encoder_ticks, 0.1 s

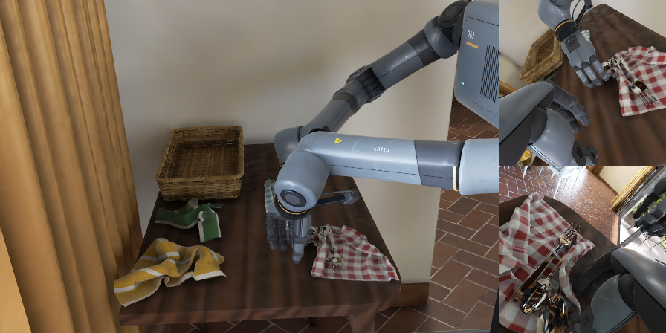R joints 44 33 -62 91 74 -52 -35, 521 31 17, 1 1 -100, 5 100 1, 31, tips 16 23 123, 26 71 124, 6 70 124, -15 71 121. L joints 41 66 -47 96 104 -61 -55, 561 234 109, 1 0 -100, -17 98 0, 30, tips 17 -23 123, 26 -70 125, 6 -70 125, -15 -71 121. Torso joints 660. Base. Camera 646 1064 648, -1 -92 -40, -100 3 -4
2553,2420,1343,3082,2895,1458,1653,31,16,23,123,26,71,124,6,70,124,-15,71,121,2510,2797,1517,3140,3228,1355,1421,30,17,-23,123,26,-70,125,6,-70,125,-15,-71,121,660,0,0,2048

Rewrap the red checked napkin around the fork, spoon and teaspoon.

2552,2419,1343,3079,2896,1459,1651,30,16,23,123,25,71,124,6,69,124,-15,70,121,2510,2796,1517,3139,3228,1354,1421,31,17,-23,123,25,-70,125,6,-70,125,-14,-71,121,659,0,0,2048
